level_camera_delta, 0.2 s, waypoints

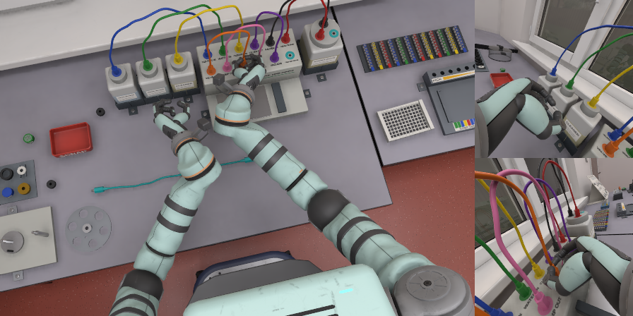R 16 955 511, -35 44 83, 92 3 38, 0, tips 15 31 90, 16 46 92, 6 38 53. L -142 928 384, 16 44 89, 99 -3 -17, 5, tips 14 -27 91, 15 -53 92, 5 -37 63. Base. Camera 1801, 0 97 26, 100 0 0

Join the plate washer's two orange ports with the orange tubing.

R500507500499500500500t501507497i502493496m500500500 L500501501500500500501t500500500i500501500m500501499 B500500500
